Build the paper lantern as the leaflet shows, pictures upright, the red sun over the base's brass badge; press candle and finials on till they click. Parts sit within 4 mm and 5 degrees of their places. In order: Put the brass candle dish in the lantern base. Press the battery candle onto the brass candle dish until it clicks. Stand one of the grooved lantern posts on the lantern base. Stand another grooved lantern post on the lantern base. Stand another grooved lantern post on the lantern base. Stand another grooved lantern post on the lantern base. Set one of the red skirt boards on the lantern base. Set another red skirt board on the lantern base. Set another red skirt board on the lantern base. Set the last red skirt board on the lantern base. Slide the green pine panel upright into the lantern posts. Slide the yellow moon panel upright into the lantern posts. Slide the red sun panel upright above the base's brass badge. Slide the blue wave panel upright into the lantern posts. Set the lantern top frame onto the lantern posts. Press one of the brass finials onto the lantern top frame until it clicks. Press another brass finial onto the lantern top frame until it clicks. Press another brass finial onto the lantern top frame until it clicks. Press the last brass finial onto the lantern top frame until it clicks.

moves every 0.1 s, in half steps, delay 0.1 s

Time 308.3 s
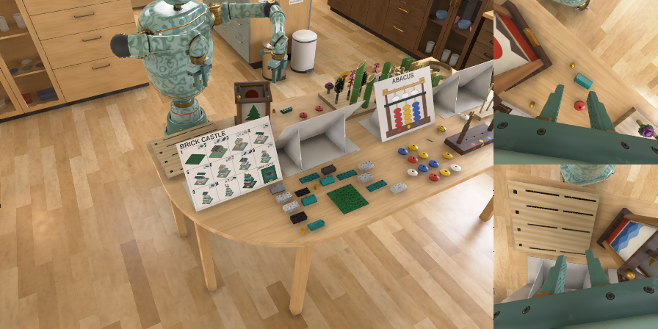C543 R440723612501600500566499575032e370660591 L534758676500600501561500579038e529691746

R490500501 L496606499498494501500
R498500501 L490604495
L486596494499496498500
L484578495
L486554496497498499500
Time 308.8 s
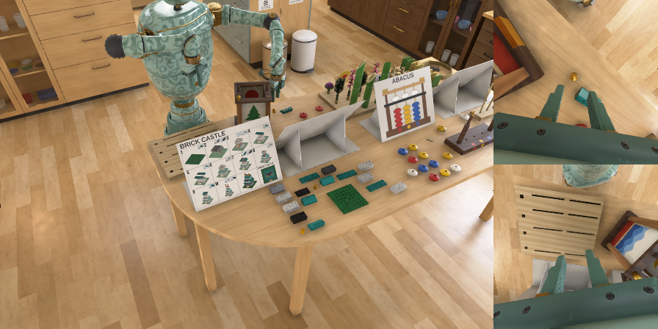C543 R438723612500600500566500575032e369660591 L533786675500600501558499582038e528705741

L491528497
hold
R498500501500502500500
hold
hold
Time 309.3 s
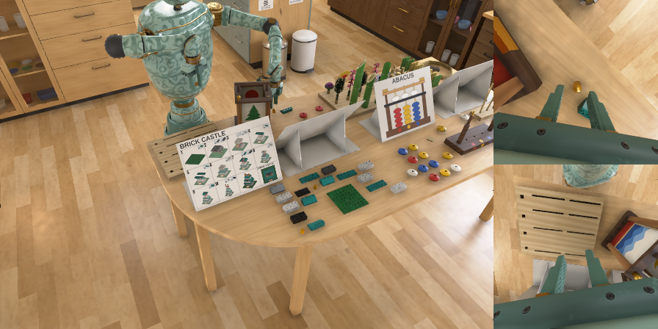C543 R437723612500600500567500575032e369660591 L531791675500600500557500582038e528707741

L506520500
L511540501501498502500
L507546502
L502538499
L500522500
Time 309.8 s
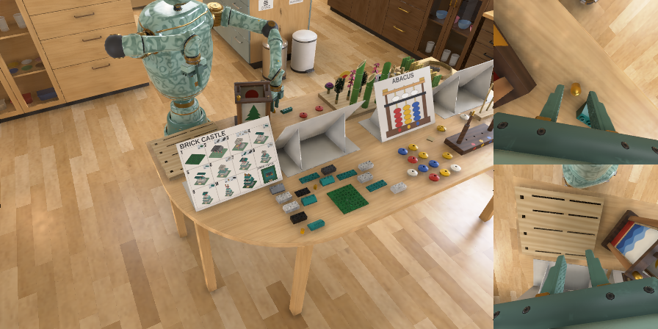C543 R438723612500600500567500574032e369660591 L533799675499600500556500583038e526713739

hold
hold
L500498500499500498462
hold
hold
